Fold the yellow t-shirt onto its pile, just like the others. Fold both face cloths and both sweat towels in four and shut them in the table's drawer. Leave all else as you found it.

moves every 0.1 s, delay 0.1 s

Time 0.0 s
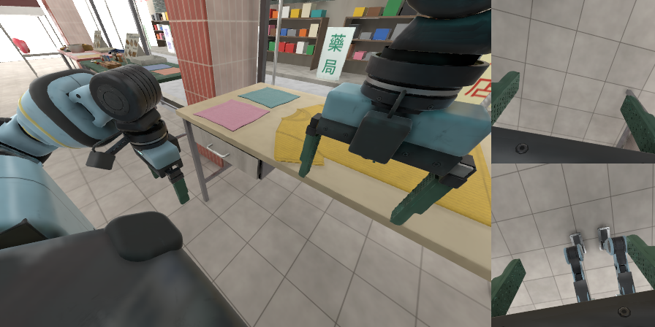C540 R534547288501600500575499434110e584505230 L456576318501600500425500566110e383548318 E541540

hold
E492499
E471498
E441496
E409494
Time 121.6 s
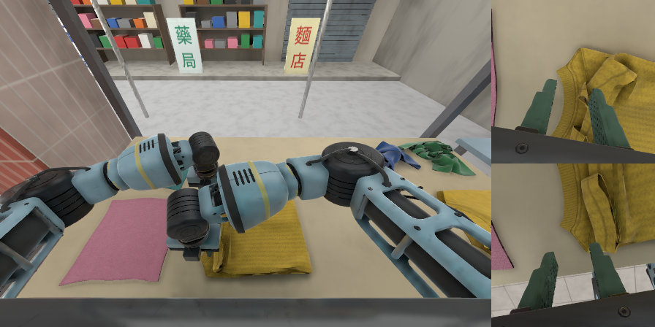C545 R471624287494600500600506499036e551559303 L471624334494600500600506500036e408571297 E500545

R529494501e522490504 L528494500499500498500
R532495501500500498500 L531496501499500497500
R533497501500500497500 L533497501500500497500
R528498502 L529497501
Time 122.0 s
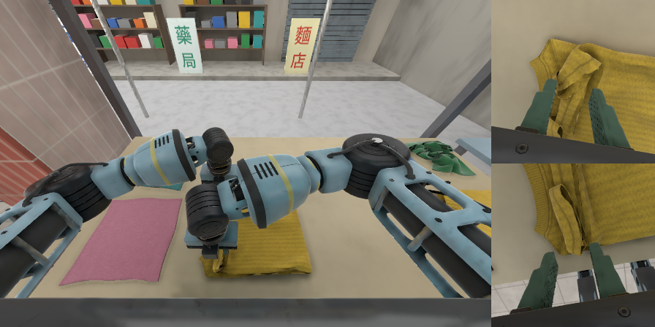C545 R482622287497600500600503499036e559556304 L482622334497600499600503500036e415571299 E500545

R521499501499500498500 L521499501500500499500
R512500500 L511500501500500499500
hold
L500500500
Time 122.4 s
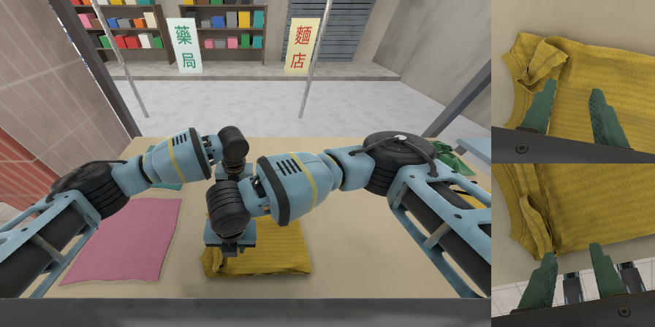C545 R492621288500600499600500499036e567555304 L492622334499600499600501500036e423571301 E500545

hold
hold
B500497500
B500491500
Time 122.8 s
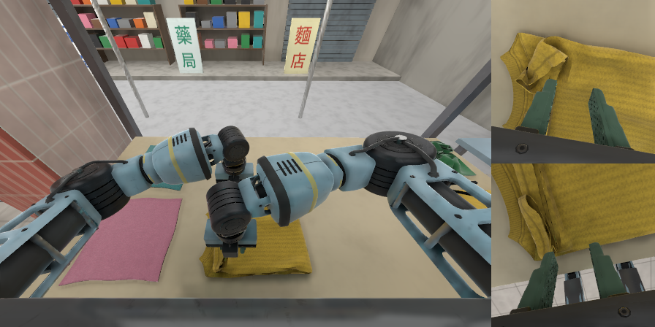C545 R492621288500600499600500499036e567555304 L492622334499600499600501500036e423571301 E500545

B500485500
B500480501
B500475501
B500471501
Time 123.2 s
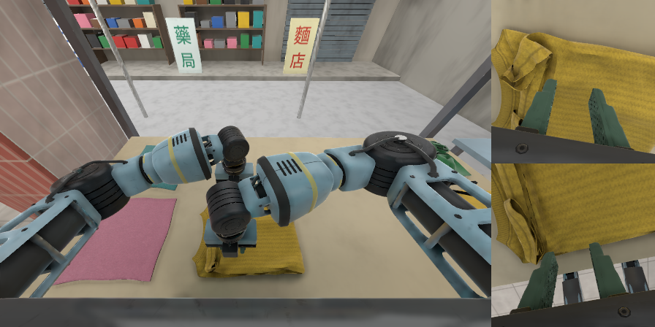C545 R492621288500600499600500499036e567555304 L492622334499600499600501500036e423571301 E500545

B500468501
B500466501
B500465501
B500465501
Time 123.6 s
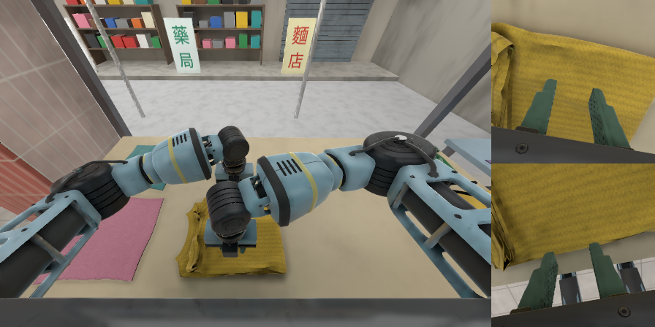C545 R492621288500600499600500499036e567555304 L492622334499600499600501500036e423571301 E500545

B500466501
B500468501
B500471501
B500475501
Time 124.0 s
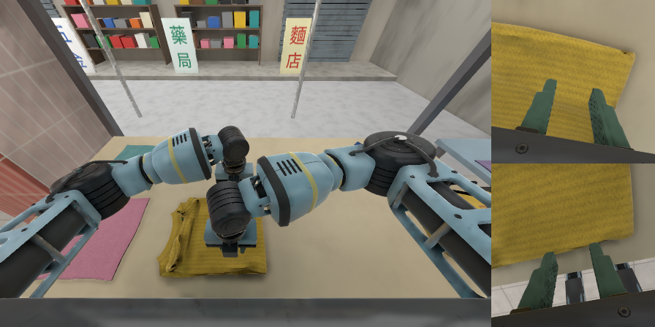C545 R492621288500600499600500499036e567555304 L492622334499600499600501500036e423571301 E500545

B500480501
B500486500
B500491500
hold
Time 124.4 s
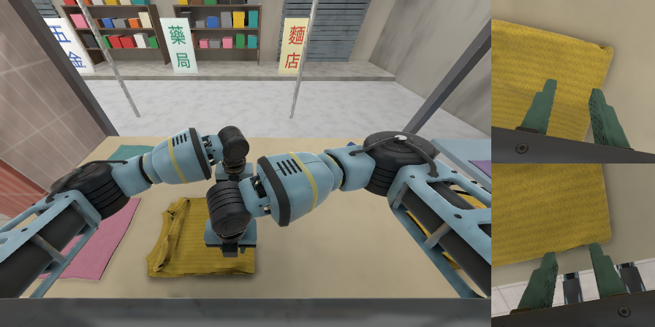C545 R492621288500600499600500499036e567555304 L492622334499600499600501500036e423571301 E500545

hold
hold
hold
hold
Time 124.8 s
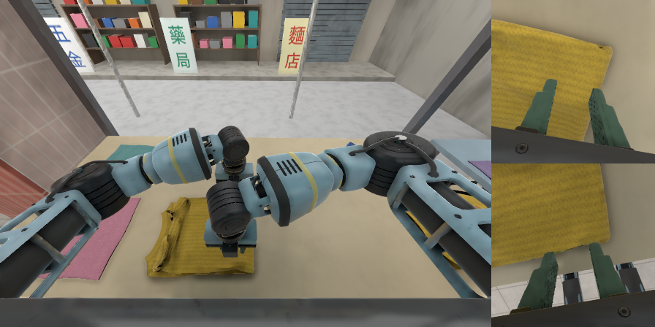C545 R492621288500600499600500499036e567555304 L492622334499600499600501500036e423571301 E500545

R501501500500500500516 L501501500500500500516
R506504499500500502500 L505504500500500502500
R511509497500500504500 L510509500500500504500
R517515496500500506500 L515515501500500506500
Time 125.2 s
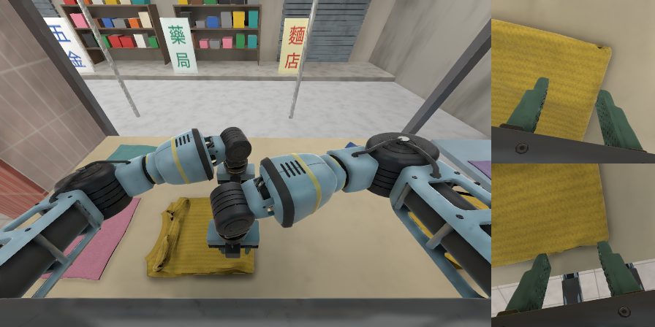C545 R494623287497600499600503499052e571556304 L494623334497600499600503500052e427571301 E500545

R520520496501500507500 L517520501500501507500
R517523496501501508500 L515522500500501508500
R511524497500501508500 L510524500501501508500
R505526498500500506500 L504526500501500505500
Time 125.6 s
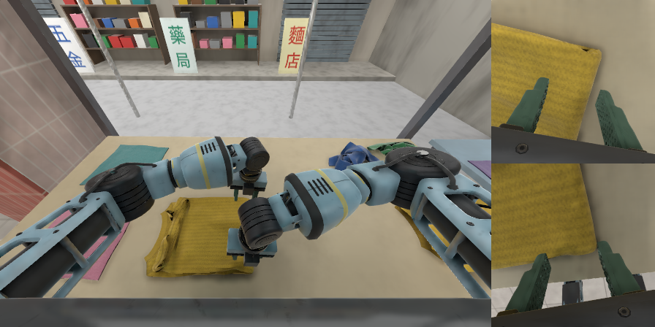C545 R500632286487599500599513498052e581562301 L499631335486599500599514499052e436573301 E500545

R502526499e506514495 L501527500500500502500
R500522500e500510497 L500523500500500501500
R499517501e499508498 L500516500
R500509500 L500508500
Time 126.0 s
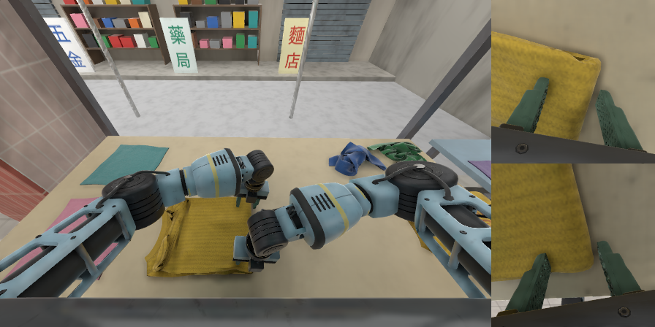C545 R501642285483599500599517499052e585568299 L500642335482598500598518499052e442577300 E500545

R500503500 L500503500
hold
R500500500
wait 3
L499500499
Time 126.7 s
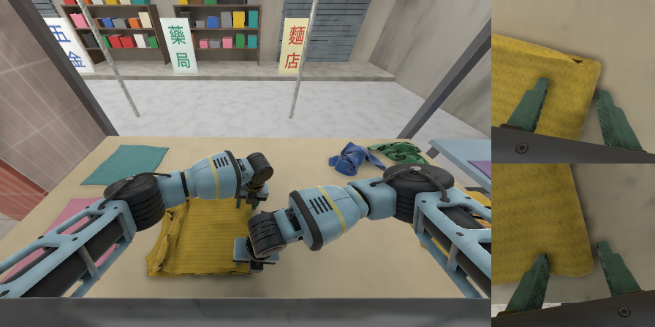C545 R501643285483599500599517499052e584570299 L500643335483598500598517499052e442578299 E500545

hold
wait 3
R500501500 L500501500
R500502500 L500502500
R499503500 L500503500
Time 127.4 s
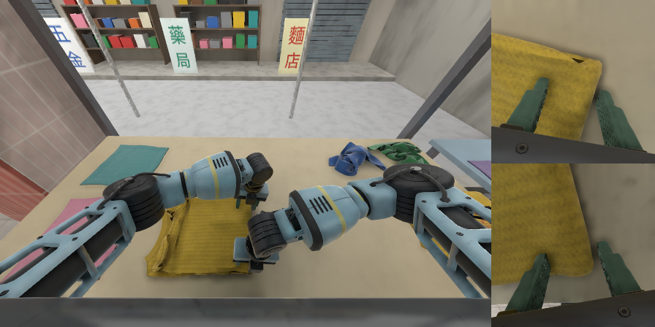C545 R501644285483599500599517499052e585570298 L500644335483598500598517499052e442578299 E500545

R499503500 L499503500
R500503500 L499503500
R500502500 L499503501
R500502500 L500504500
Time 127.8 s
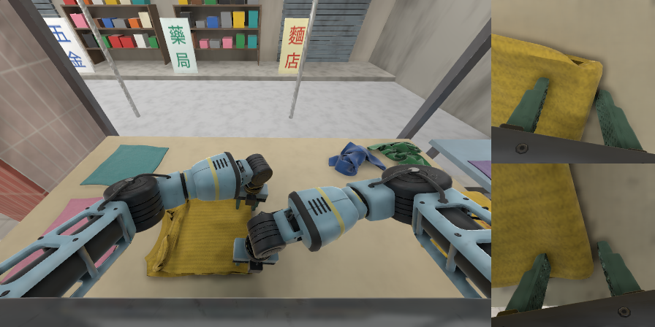C545 R501645286483599500599517499052e584570298 L500645335483598500598517499052e442579299 E500545

R499503499 L500504500
hold
R500501500
hold
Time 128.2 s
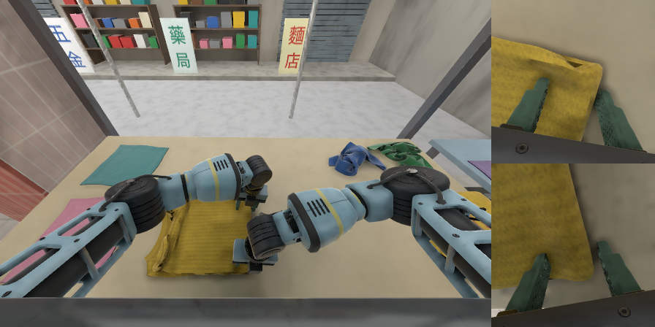C545 R501646285483599500599517499052e584571298 L499646335483598500598517499052e442579299 E500545

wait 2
R500501500 L499501500
R500502500 L499502500
R499503500 L499503500
R499503500 L500503500
hold
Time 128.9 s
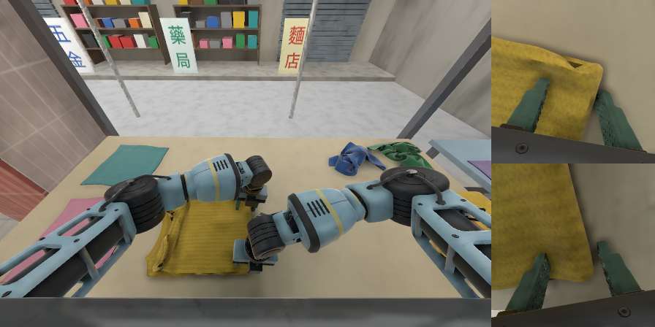C545 R501646285483599500599517499052e584572298 L499646335483598500598517499052e442579299 E500545

R500503501 L499504500
hold
hold
R500502501500500501477 L499503500500500501477
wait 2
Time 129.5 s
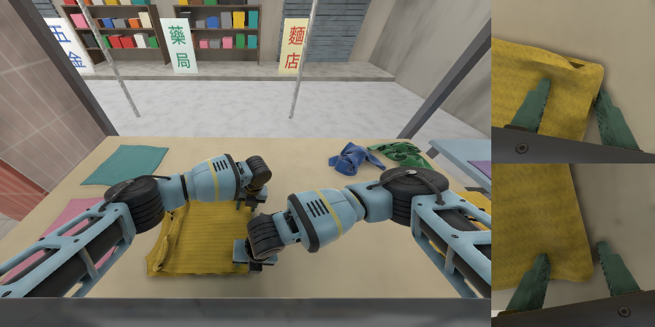C545 R500646285482598500598518499036e584572298 L499647335482598501598518499034e442579299 E500545

hold
R501503500 L501503500
hold
hold
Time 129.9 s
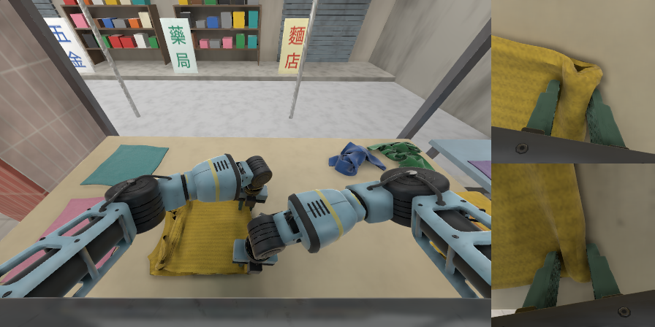C545 R500646286482598500598518499029e584572298 L499646335482598501598518499030e442579299 E500545

L500503500
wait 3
R501503500500500499490 L500503500499500499490
R501503500500500499490 L501503500499500499490
R501503500500500499490 L501503500500500499490
R501503500500500499490 L500504500500500499490
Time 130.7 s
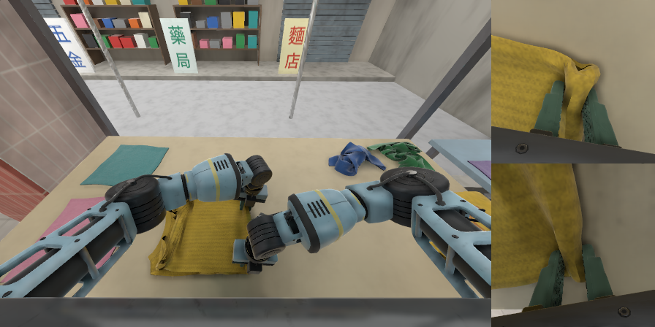C545 R500646286482598500598518499021e584572298 L499646335482598500598518499019e442579299 E500545

R501503500500500499490 L499504500500500500491
R501503500500500499491 L500504500500500500493
R501504501500500499493 L501504500500500499494
R501504501500500499494 L501504500500500499495
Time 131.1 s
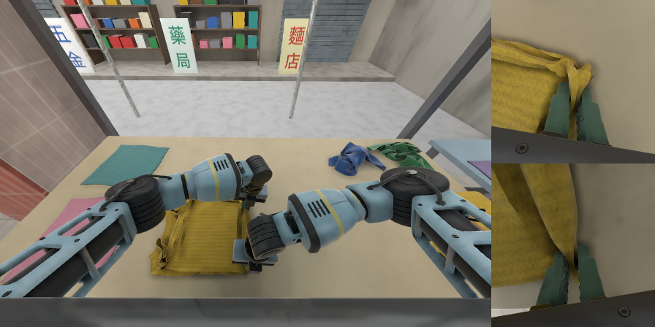C545 R500646286482598501598518499008e584572298 L499646335482598501598518499009e442579299 E500545

hold
R503504501 L501503500
hold
R503504501
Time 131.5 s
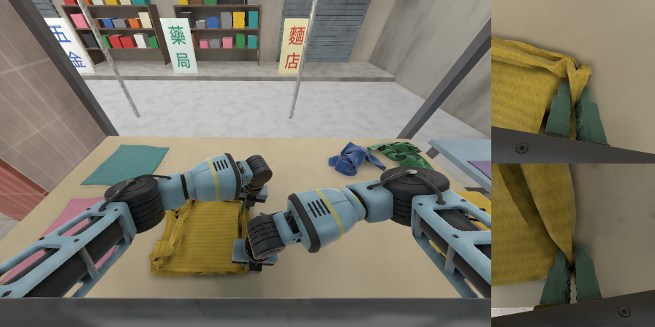C545 R500645286482598501598518499007e584572298 L499646335482598501598518499007e442579299 E500545

R502503500
hold
hold
hold
L500503501
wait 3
R500497500499500499500 L500497501500501499500
R498490500499501498500 L500490501
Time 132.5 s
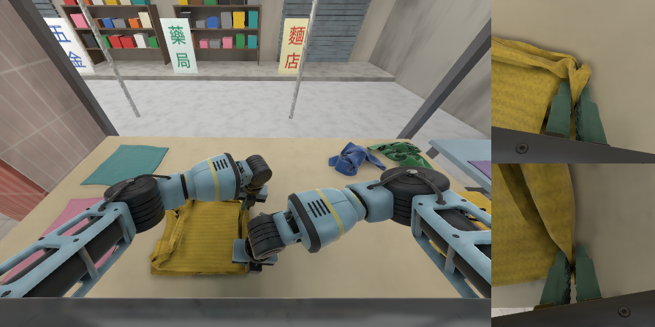C545 R500645286482598501598518499007e584571298 L499645335483598500598517499007e442579299 E500545

R495481500499501498500 L500481501500501498500
R492474500499501498500 L498474501499502497500
R490471500499501497500 L497471501499501497500
R489471500500501496500 L496471501500500497500
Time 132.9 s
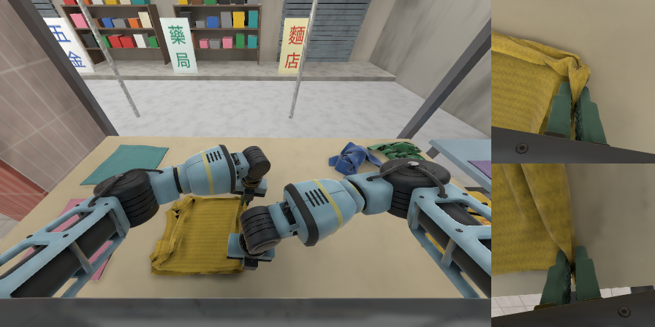C545 R498636285485599500599515497007e581568300 L499636335486599500599514496007e438576300 E500545

R489472501500500496500e482480508 L492472502500500497500
R488473501499499497500 L489473502500500497500
R487473501499499497500 L487474502500500496500
R487473501500499496500 L485473503500499496500
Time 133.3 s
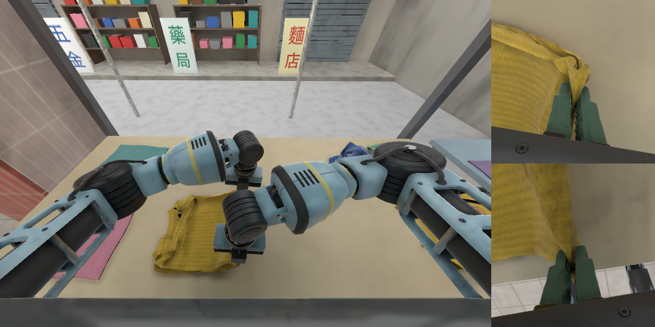C545 R493624286491600499600509497007e574560303 L495624336491600500600509496007e432571302 E500545

R487473502500500496500 L484472503499499496500
R487473503500500496500 L484473502500499496500
R489473503500499496500 L486473503500499497500
R491472502500499496500 L488473503500499497500
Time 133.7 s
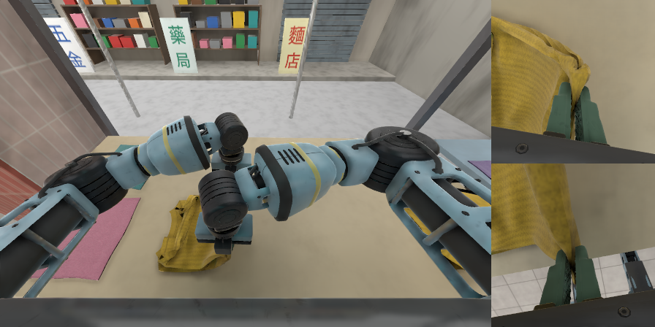C545 R487610287498600500600502498007e564551305 L488610337497600500600503498007e421566302 E500545

R493472503e489480500 L491472503500500497500e489485501
R494471503499500499500 L493471504e492477503
R495471504 L495471504e495472503
R495470504 L495471504e496471503
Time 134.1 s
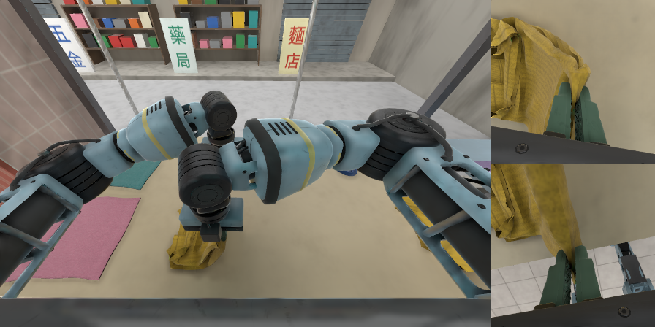C545 R484597289500600499600500498007e560543305 L484598338500600500600500498007e417557303 E500545

R495469505 L495469505e497470502
R496470505 L495470505e499475501
R496469505 L496469506e500472500
R497470505 L498471506e501473500
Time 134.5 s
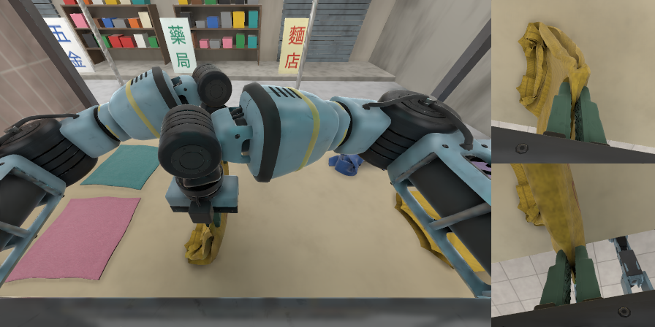C545 R482586291500600499600500498007e559537305 L483586340500600500600500498007e417548303 E500545

R498470505 L498471506e503478500
R499471505 L499470505e504477499
R501470505 L502469505e506473498
R505472505 L505472505e510476499
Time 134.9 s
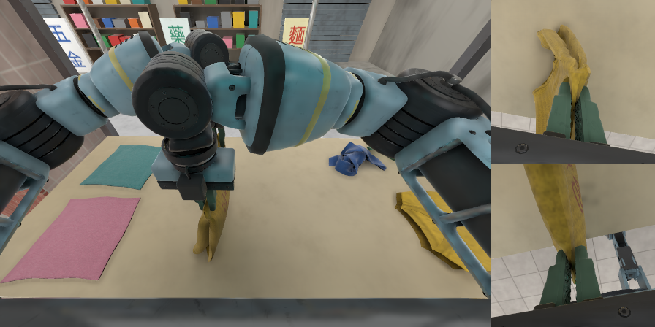C545 R482571293500600499600500498007e558528303 L482571343500600500600500498007e419534303 E500545

R508472505e506481496 L509472505e514475498
R511471504e510473493 L511472505e517475498
R513471504e513474492 L513471505e520479498
R514474504e514477492 L514474504e522485499
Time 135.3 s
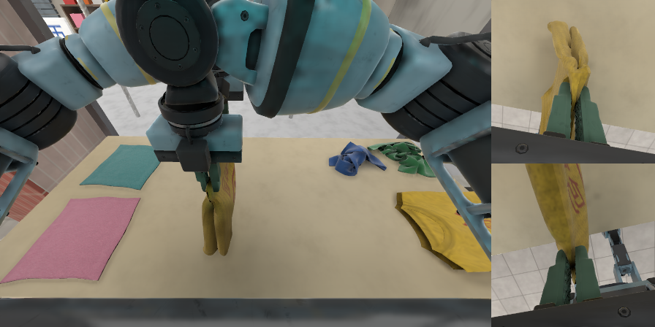C545 R485560295500600499600500498007e561521301 L486560345500600500600500499007e423525302 E500545

R513478504500499500500e513477491 L513478504e519483497
R510485502e510484493 L509486503500500500500e515484497
R505491501e504493497 L505492501e507489497
L501498500
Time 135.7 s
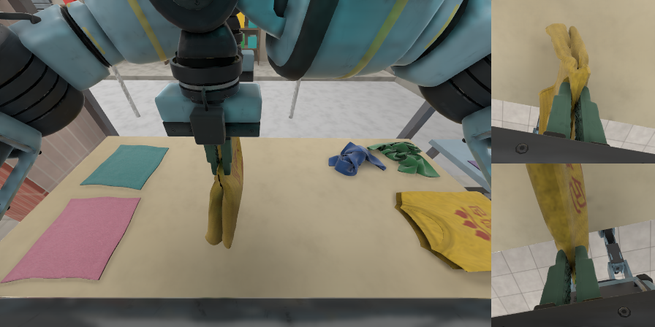C545 R490551297500600499600500499007e566512298 L491551346500600500600500499007e432517301 E500545

hold
hold
hold
hold
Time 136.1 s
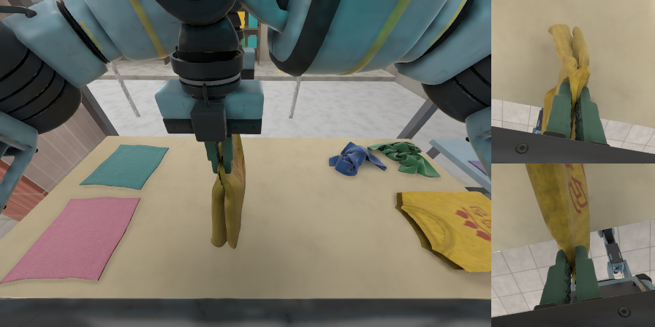C545 R490551296500600499600500499007e566512298 L491551346500600500600500498007e432517301 E500545

hold
hold
hold
hold
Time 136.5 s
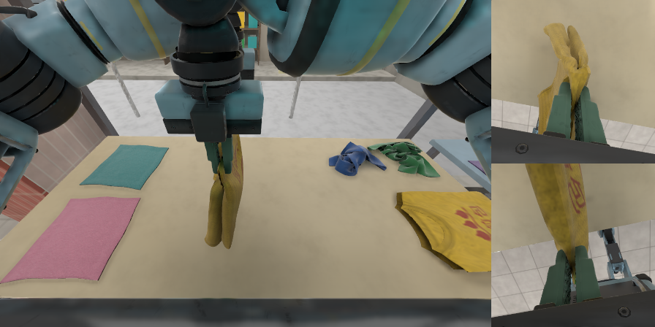C545 R490551296500600499600500499007e566512298 L491551346500600500600500499007e432517301 E500545

hold
hold
hold
hold
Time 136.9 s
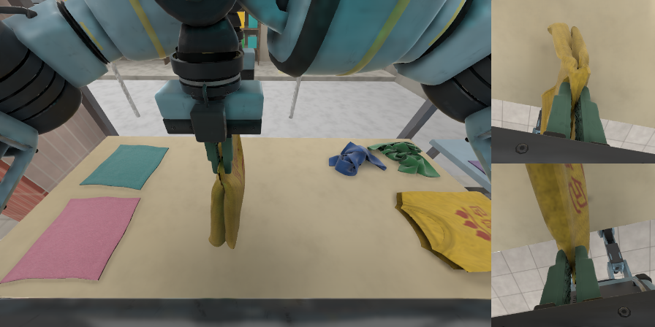C545 R490551296500600499600500499007e566512298 L490551346500600500600500499007e432517301 E500545

hold
hold
hold
hold
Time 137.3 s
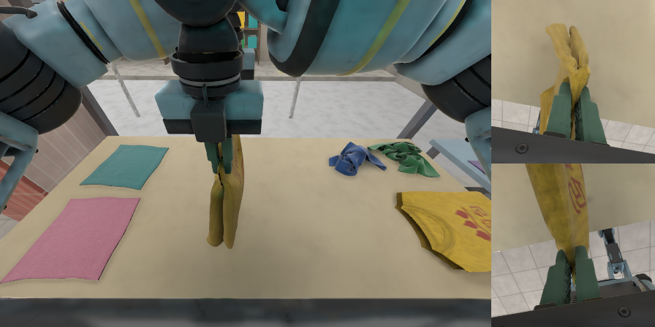C545 R490551296500600499600500499007e566512298 L490551346500600500600500499007e432517301 E500545

hold
hold
R503499500500497500500 L498499500500497500500
R507499500500493500500 L495499500500493500500
R511498500500489500500 L491498499500488500500
